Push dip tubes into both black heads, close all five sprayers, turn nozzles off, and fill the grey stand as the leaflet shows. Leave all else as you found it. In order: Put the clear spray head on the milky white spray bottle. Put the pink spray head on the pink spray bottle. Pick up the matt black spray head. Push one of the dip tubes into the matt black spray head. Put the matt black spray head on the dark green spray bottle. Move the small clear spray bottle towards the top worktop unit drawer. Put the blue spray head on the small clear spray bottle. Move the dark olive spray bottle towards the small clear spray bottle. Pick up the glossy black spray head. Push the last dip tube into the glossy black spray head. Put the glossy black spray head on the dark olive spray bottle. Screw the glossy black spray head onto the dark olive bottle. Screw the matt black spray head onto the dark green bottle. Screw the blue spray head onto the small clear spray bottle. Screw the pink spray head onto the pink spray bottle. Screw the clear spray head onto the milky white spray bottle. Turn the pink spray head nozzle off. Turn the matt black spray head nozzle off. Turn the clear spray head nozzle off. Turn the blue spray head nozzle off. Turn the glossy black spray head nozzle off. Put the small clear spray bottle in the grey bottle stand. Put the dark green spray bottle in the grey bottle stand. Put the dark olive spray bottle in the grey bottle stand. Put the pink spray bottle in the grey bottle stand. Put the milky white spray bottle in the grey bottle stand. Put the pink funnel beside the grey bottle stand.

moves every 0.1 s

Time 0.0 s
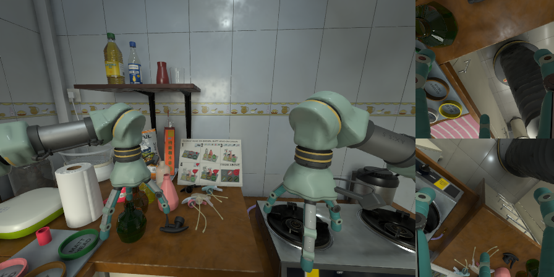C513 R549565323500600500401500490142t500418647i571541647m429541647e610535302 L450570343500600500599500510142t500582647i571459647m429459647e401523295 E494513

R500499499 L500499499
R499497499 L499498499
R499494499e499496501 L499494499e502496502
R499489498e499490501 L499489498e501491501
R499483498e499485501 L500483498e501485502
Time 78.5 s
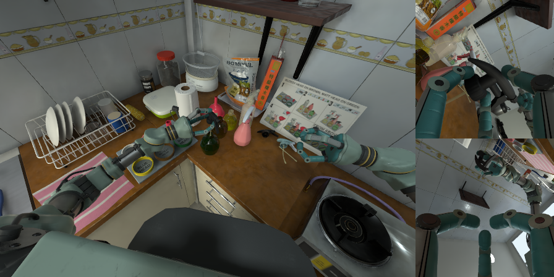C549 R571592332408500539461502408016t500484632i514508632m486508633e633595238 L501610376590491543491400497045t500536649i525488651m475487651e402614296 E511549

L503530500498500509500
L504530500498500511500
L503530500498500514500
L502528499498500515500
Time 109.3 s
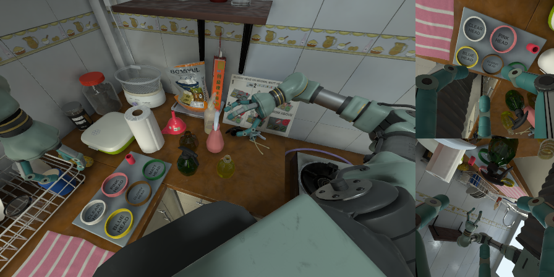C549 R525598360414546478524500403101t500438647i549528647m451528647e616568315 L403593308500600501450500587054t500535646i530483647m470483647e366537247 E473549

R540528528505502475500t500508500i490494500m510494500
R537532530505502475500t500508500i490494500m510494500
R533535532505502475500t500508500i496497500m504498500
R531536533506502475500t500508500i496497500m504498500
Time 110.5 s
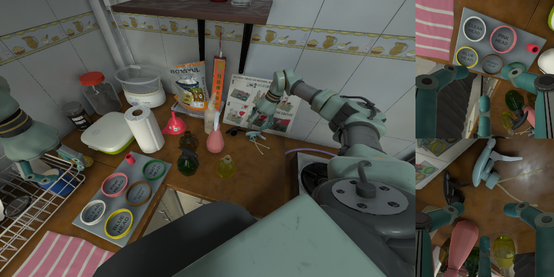C549 R559637395478598498515501401065t500459647i535520646m466520646e600573330 L403593308500600500450500587054t500535646i530483647m470483647e367537247 E473549

R519525522505502483500
R510512511
hold
R500499499
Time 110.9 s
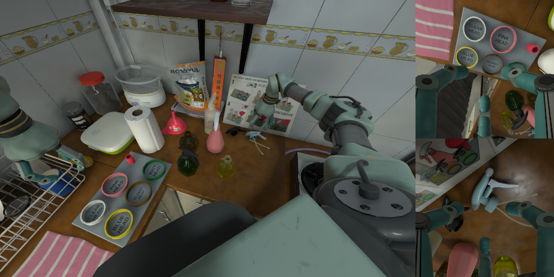C549 R564643400489599501514503401068t500458646i536521646m464521647e595575333 L403593307500600500450500587054t500535646i530483647m470483647e367537246 E473549

hold
hold
hold
hold
R497499499
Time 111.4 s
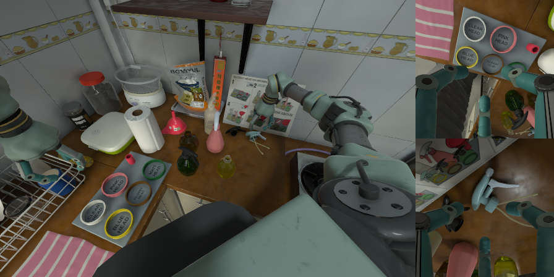C549 R564643400489599501514503401068t500458646i536521646m464521647e595575333 L403593308500600500450500587054t500535646i530483647m470483647e367537247 E473549

hold
hold
R499498498
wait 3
R499515497500500499500
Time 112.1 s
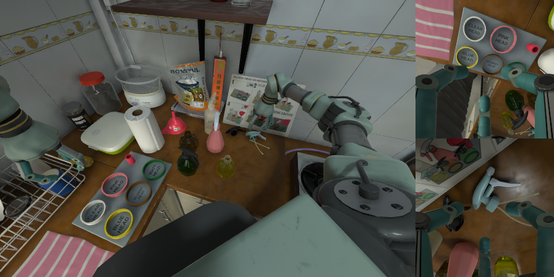C549 R563643400489599501514503401068t500458646i536521646m464521647e595575333 L403593308500600500450500587054t500535646i530483647m470483647e367537247 E473549

R499532497501501498500
R497543497
R497542498
R497535498
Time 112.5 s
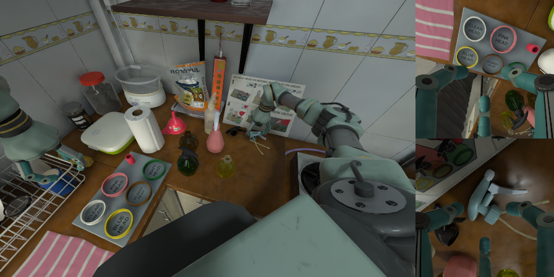C549 R563653400491600502513503401068t500458646i536521646m464521647e592581333 L403593308500600500450500587054t500535646i530483647m470483647e367537247 E473549

R497527498
R498516498
hold
R500501499
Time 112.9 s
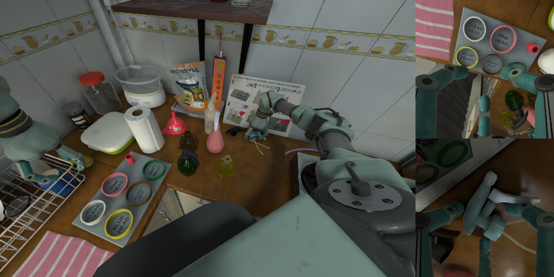C549 R562663399491600502513503401068t500458646i536521646m464521647e589585333 L403593308500600500450500587054t500535646i530483647m470483647e367537247 E473549

hold
hold
hold
hold
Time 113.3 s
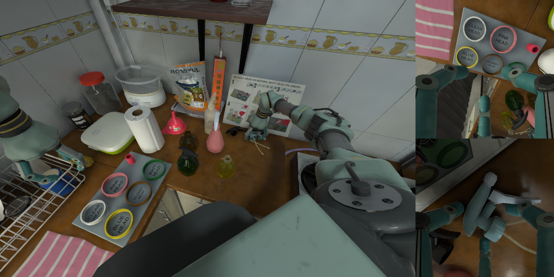C549 R562663400491600502513503401068t500458646i536521646m464521647e589585333 L403593308500600500450500587054t500535646i530483647m470483647e367537247 E473549

hold
R500497498
hold
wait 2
Rt500504500i497498500m503498500
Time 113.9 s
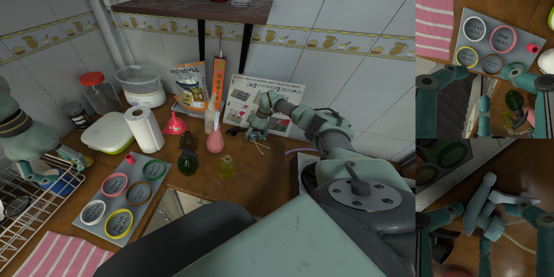C549 R562663400491600502513503401068t500458646i536521646m464521647e589585333 L403593308500600500450500587054t500535646i530483647m470483647e367537247 E473549

Rt500505500i496498500m504497500
Ri496498500m504497500
Rt500505500i496498500m504497500
Rt500505500i496498500m504498500
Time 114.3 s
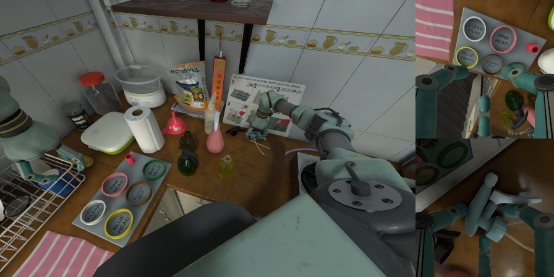C549 R562663400491600502513503401058t500463646i532519646m468518647e589585333 L403593308500600500450500587054t500535646i530483647m470483647e367537247 E473549

Rt500505500i496497500m504498500
Rt500505500i496497500m504498500
Rt500505500i496498500m504498500
Rt500505500i496498500m504498500
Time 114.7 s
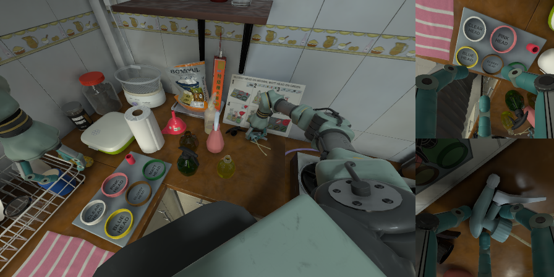C549 R562663400491600502513503401045t500470647i527516647m474515647e589585333 L403593308500600500450500587054t500535646i530483647m470483647e367537247 E473549

Rt500505500i496498500m504498500
Rt500499500i500499500m504498500
Rt500499500i501500500m504497500
Rm504497500
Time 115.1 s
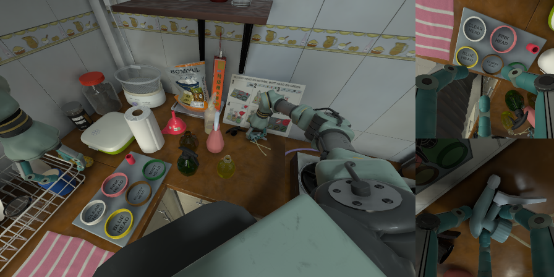C549 R562663400491600502513503401042t500470647i527516647m478513647e589585333 L403593308500600500450500587054t500535646i530483647m470483647e367537247 E473549

Rm505497500
Rm505497500
Rm505497500
Rt500503499i497498499m503498498
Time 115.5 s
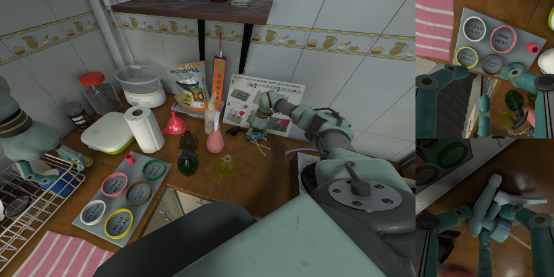C549 R562663400491600502513503401040t500470647i527516647m481511648e589585333 L403593308500600500450500587054t500535646i530483647m470483647e367537247 E473549

Rt500507498i492495497m507496496
Rt500509497i489494496m510494495
Rm509495496
Rt500508497i491494497
Rm507496497
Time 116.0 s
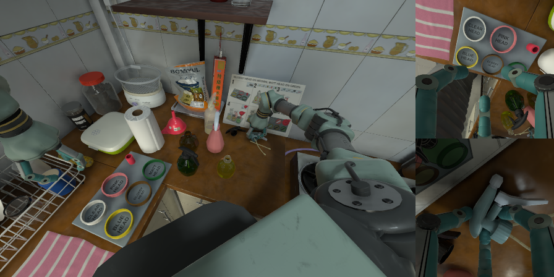C549 R562663400491600502513503401035t500472646i525515646m484510646e589585333 L403593308500600500450500587054t500535646i530483647m470483647e367537247 E473549

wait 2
R500495498t500512496i486490494m512492494
R500493498t500516494i481487491m516489491
R500489499t500517494i481487491
R500488498i481487491
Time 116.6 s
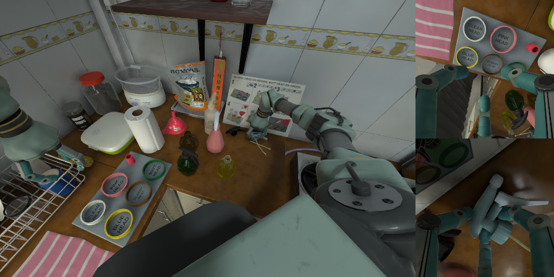C549 R562662399491600502513503401033t500473646i524515646m486509645e590584333 L403593308500600500450500587054t500535646i530483647m470483647e367537247 E473549

R500490498t500517493
hold
R499496498
hold
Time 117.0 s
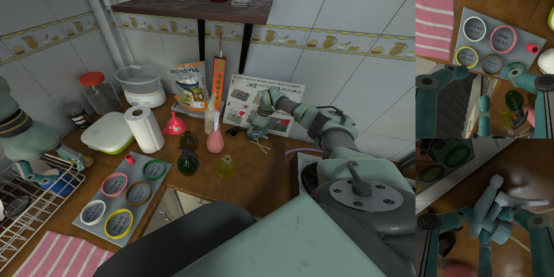C549 R562659400491600502513503401032t500473646i524515646m486509645e590583333 L403593308500600500450500587054t500535646i530483647m470483647e367537247 E473549

hold
hold
Rt500506502i499499501m502498501
hold
Rm503498500
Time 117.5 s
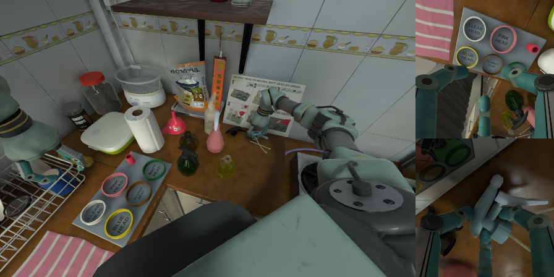C549 R562659400491600502513503401035t500473649i526516647m485510647e590583333 L403593308500600500450500587054t500535646i530483647m470483647e367537247 E473549

Ri497497499
Rt500505499m503496498
Rt500505500
Ri497498499
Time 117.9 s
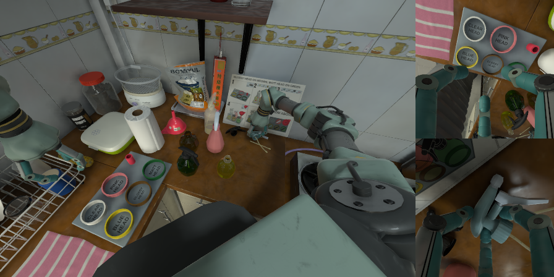C549 R562659400491600502513503401035t500473650i526517648m485511647e590583333 L403593308500600500450500587054t500535646i530483647m470483647e367537247 E473549

hold
hold
R499486498
R498473498
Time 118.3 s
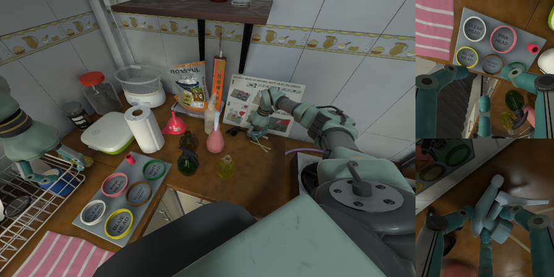C549 R562658399491600502513503401035t500474651i526517648m485511647e591582333 L403593308500600500450500587054t500535646i530483647m470483647e367537247 E473549

R495460495
R489455490
R481451483
R474449478
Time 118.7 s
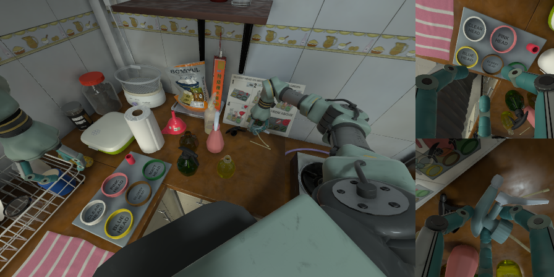C549 R559645397491600502513504401035t500474651i526517648m485511647e595576333 L403593308500600500450500587054t500535646i530483647m470483647e367537247 E473549

R470448475
R467448474
R467447474
R467447473
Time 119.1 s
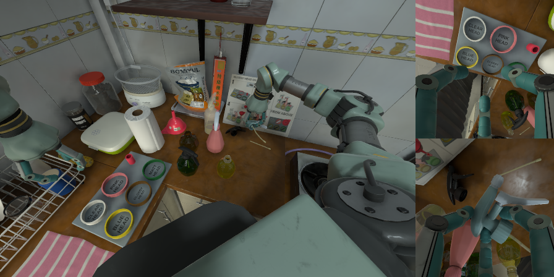C549 R550630390491600503513504401035t500474651i526517648m485511647e598569333 L403593308500600500450500587054t500535646i530483647m470483647e367537247 E473549

R468447473
R468448473
R467448473
R467448473
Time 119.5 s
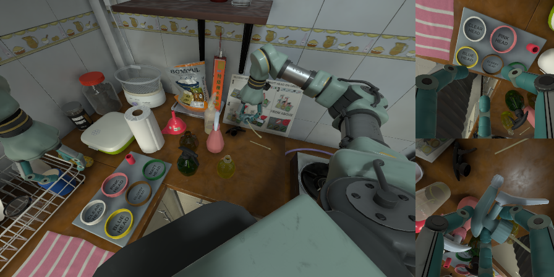C549 R538610381491600503513504401035t500474651i526517648m485511647e597563335 L403593308500600500450500587054t500535646i530483647m470483647e367537247 E473549

R467447473
R469450474
R478464482
R488481489
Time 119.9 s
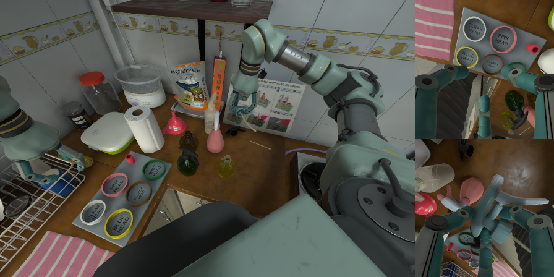C549 R527594373491600503513504401035t500474651i526517648m485511647e592557339 L403593308500600500450500587054t500535646i530483647m470483647e367537247 E473549

hold
hold
hold
hold
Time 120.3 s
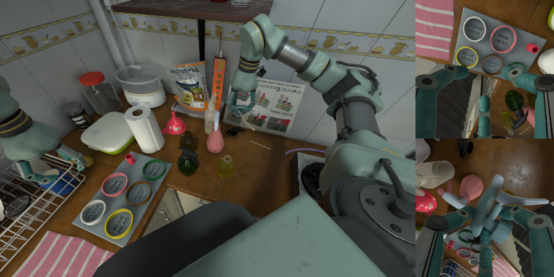C549 R526593372491600502513503401035t500474651i526517648m485511647e591556339 L403593308500600500450500587054t500535646i530483647m470483647e367537247 E473549

hold
hold
B496502494
B489506482
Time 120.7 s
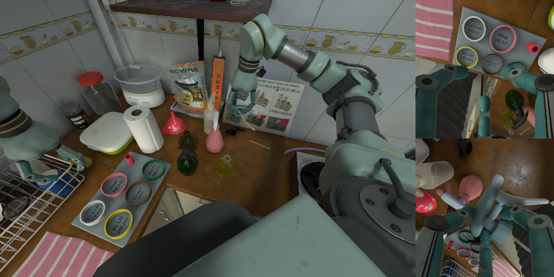C549 R527593372491600502513503401035t500474651i526517648m485511647e591556339 L403593307500600500450500587054t500535646i530483647m470483647e367537245 E473549

B480511468
B473515455
B466519445
B461523436
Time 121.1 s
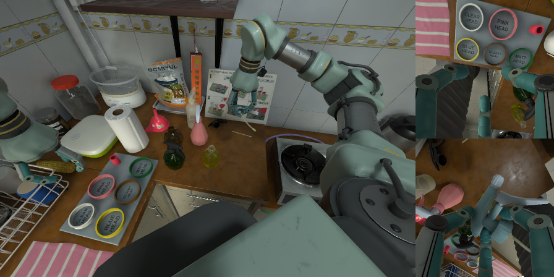C549 R527593371491600502513503401035t500474651i526517648m485511647e589556342 L404593306500600500450500587054t500535646i530483647m470483647e366537244 E473549

B458525430
B456527425
B455528424
B455527424
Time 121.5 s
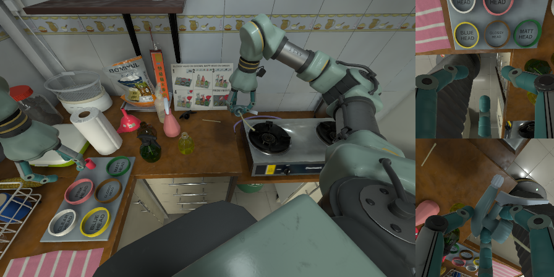C549 R526593372491600502513503401035t500474651i526517648m485511647e590556339 L403593307500600500450500587054t500535646i530483647m470483647e366537246 E473549

B457525428
B461523434
B466520442
R498499501500500499500 B472517452
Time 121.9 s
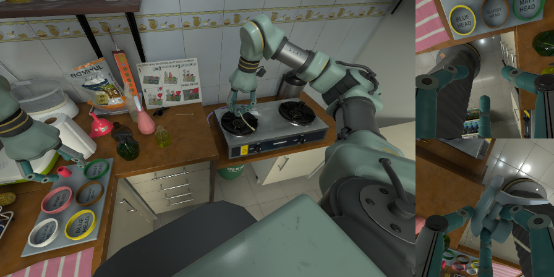C549 R526593373491600502513504401035t500474651i526517648m485511647e590556341 L403593308500600501450499587054t500535646i530483647m470483647e366537248 E473549

B478512465
B486507478
B494503490
hold
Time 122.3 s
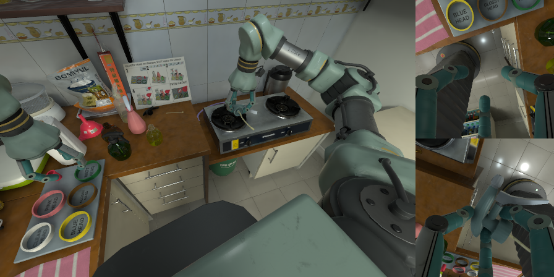C549 R526593373491600502513503401035t500474651i526517648m485511647e590556341 L403593309500600501450500587054t500535646i530483647m470483647e367537249 E473549

hold
hold
hold
hold
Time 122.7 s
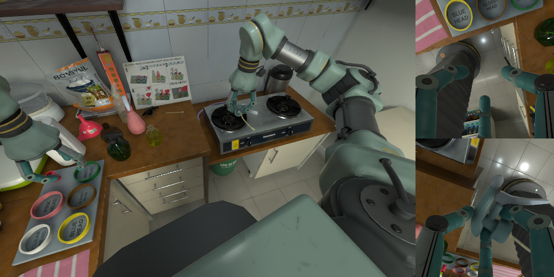C549 R526593372491600502513503401035t500474651i526517648m485511647e591556339 L403593307500600500450500587054t500535646i530483647m470483647e367537246 E473549

hold
hold
hold
hold
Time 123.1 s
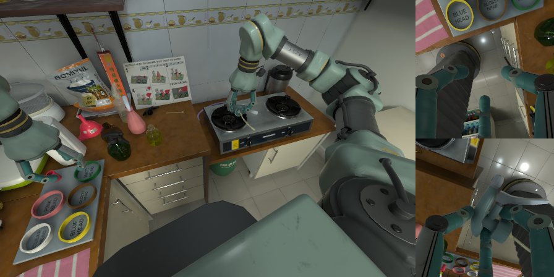C549 R526593372491600502513503401035t500474651i526517648m485511647e591556340 L403593308500600501450500587054t500535646i530483647m470483647e367537247 E473549

R500499499
hold
hold
B500500499
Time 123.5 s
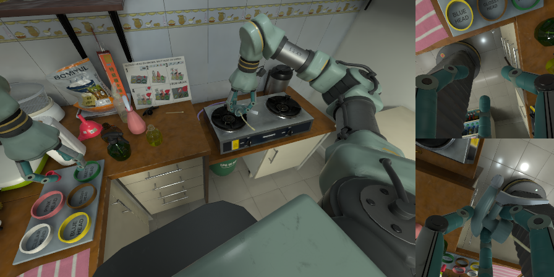C549 R526593372491600502513503401035t500474651i526517648m485511647e591556339 L403593308500600500450500587054t500535646i530483647m470483647e367537247 E473549

B504500489
B510501472
B515501455
B518501445
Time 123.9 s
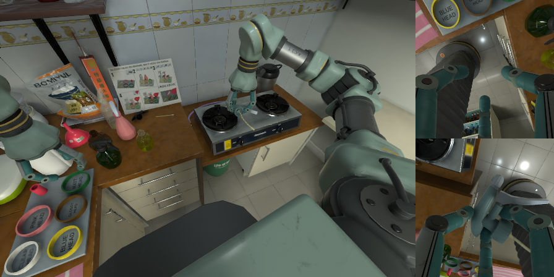C549 R526593373492600502513503401035t500474651i526517648m485511647e589556342 L403593308500600501450500587054t500535646i530483647m470483647e367537244 E473549

B518501445
B515501454
B510501471
hold
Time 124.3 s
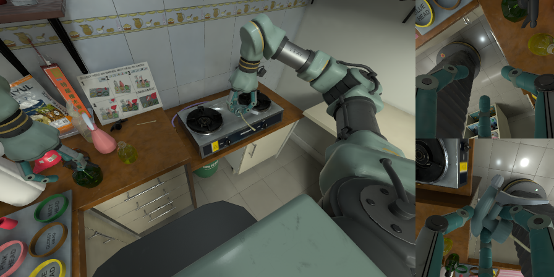C549 R527593371491600502513503401035t500474651i526517648m485511647e591556337 L404593307500600500450500587054t500535646i530483647m470483647e367537244 E473549

hold
hold
hold
hold
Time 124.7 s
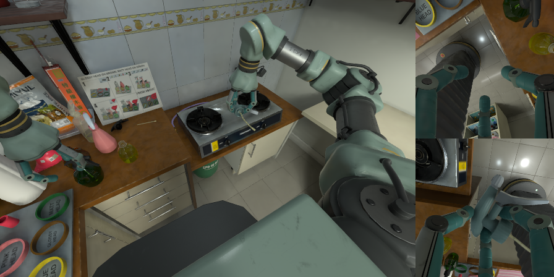C549 R526593373491600502513504401035t500474651i526517648m485511647e591556340 L403593308500600501450499587054t500535646i530483647m470483647e367537248 E473549

hold
hold
hold
hold
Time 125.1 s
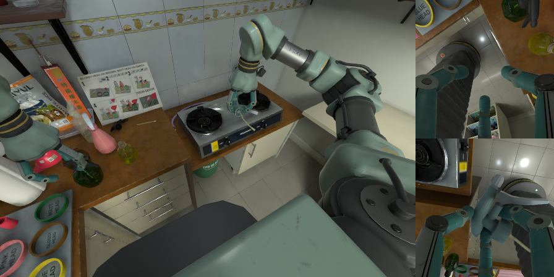C549 R526593372492600502513503401035t500474651i526517648m485511647e591556339 L403593307500600500450500587054t500535646i530483647m470483647e367537246 E473549

hold
hold
hold
hold
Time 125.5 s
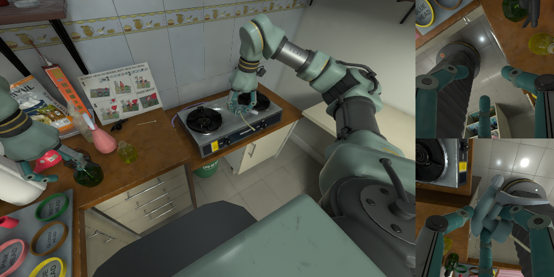C549 R526593372491600502513503401035t500474651i526517648m485511647e591556339 L403593308500600501450500587054t500535646i530483647m470483647e367537247 E473549

E506500
E527500
E558500
E588500
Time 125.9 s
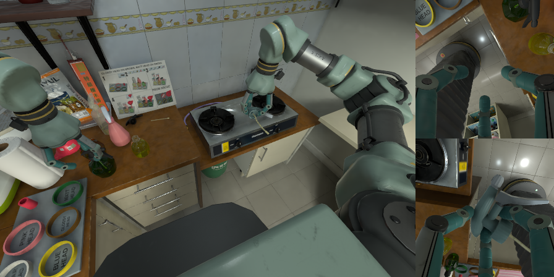C549 R546593367492600503499503400035t500474651i526517648m485511647e605556325 L415593320500600500463500593054t500535646i530483647m470483647e370537265 E481549

R500498498 E603500
E597500
E571500
hold
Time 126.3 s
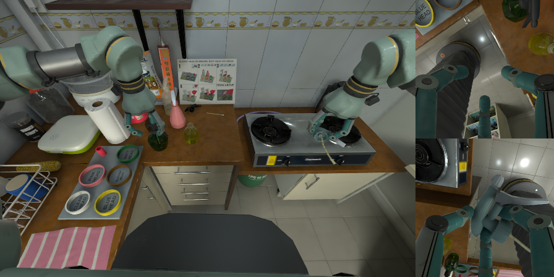C549 R593593340494600506462503408035t500474651i526517648m485511647e632556279 L454593345500600500500500600054t500535646i530483647m470483647e392537311 E503549

hold
hold
hold
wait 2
R497499501501499501500
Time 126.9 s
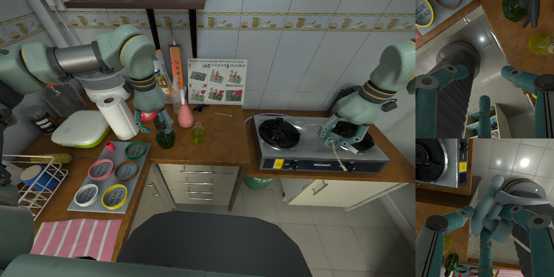C549 R597593336494600506458503409035t500474651i526517648m485511647e634556274 L458593347500600500504500600054t500535646i530483647m470483647e395537315 E505549

R485499515507496504500
R471499532515492508500
R461499544520490511500
R457499549523489512500
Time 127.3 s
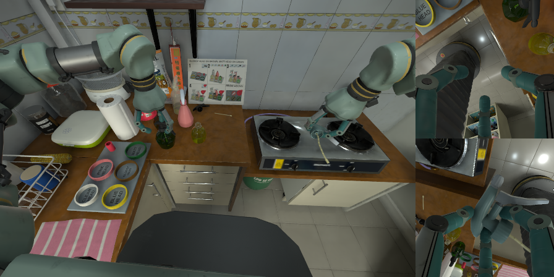C549 R588593348484596521466515407035t500474651i526517648m485511647e631560278 L458593347500600500504500600054t500535646i530483647m470483647e395537315 E505549

R456499550524489511500
R455499550525489511500
R455499549525489510500
R455500549526489510500
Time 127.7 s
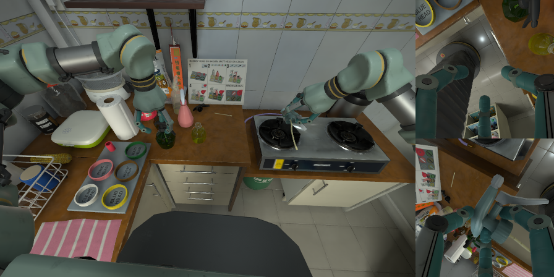C549 R574593363470586541474534410035t500474651i526517648m485511647e626570284 L458593347500600500504500600054t500535646i530483647m470483647e395537315 E505549

R454500548527490509500
R452501546527491508500
R448501541528492507500
R444502536528492507500e461547514
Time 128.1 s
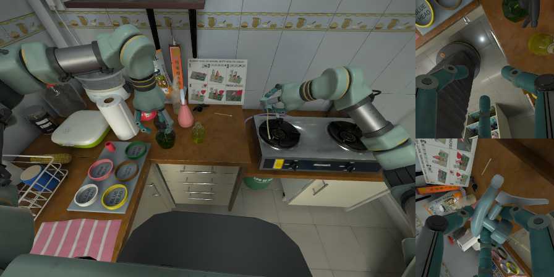C549 R556593382456565562480560423035t500474651i526517648m485511647e617582289 L458593347500600500504500600054t500535646i530483647m470483647e395537314 E505549

R439503528528493507500e459550510
R436504522528494506500
R434505515529495506500
R432505512529496505500
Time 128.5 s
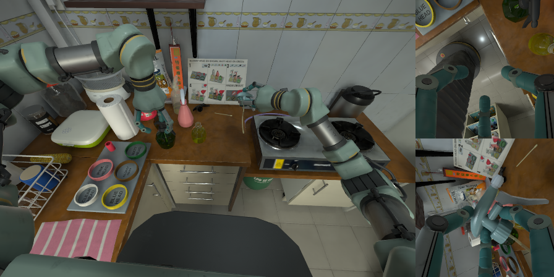C549 R537594389448543574480578441035t500474651i526517647m485511647e603598292 L458593347500600500504500600054t500535646i530483647m470483647e395537314 E505549

R432505509529497505500
R432506509529497505500
R432506509529498505500
R432506509529499505500
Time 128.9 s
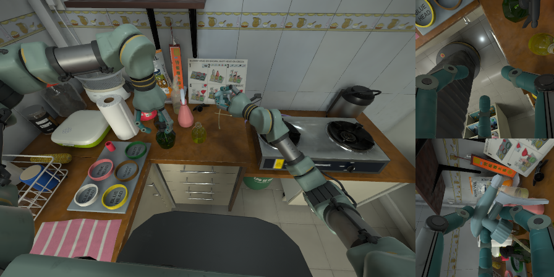C549 R511596394443510581477593473035t500474651i526517647m485511647e584614291 L458593347501600500504500600054t500535646i530483647m470483647e395537314 E505549

R431505509529500505500e423528495
R435505508527501504500e429516499
R455503506520502503500e450507501
R478501502e476500503
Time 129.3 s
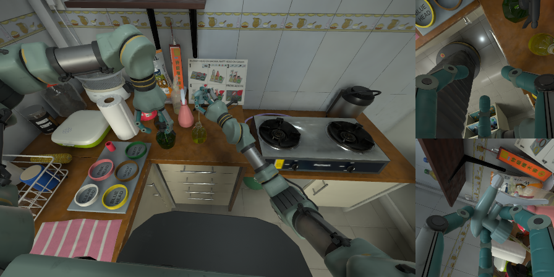C549 R492597397443484581473596499035t500474651i526517647m485511647e561621290 L458593347501600500504500600054t500535646i530483647m470483647e396537314 E505549

hold
R501498498
hold
hold
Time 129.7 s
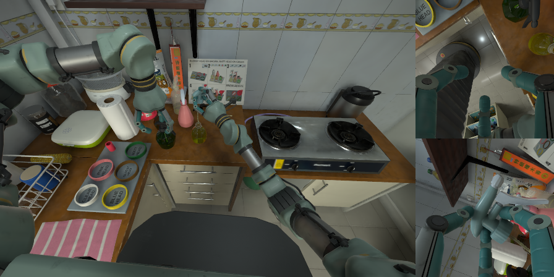C549 R491597398444482581472596502035t500474651i526517647m485511647e559622290 L458593347500600500504500600054t500535646i530483647m470483647e395537315 E505549

hold
hold
R502498497
hold
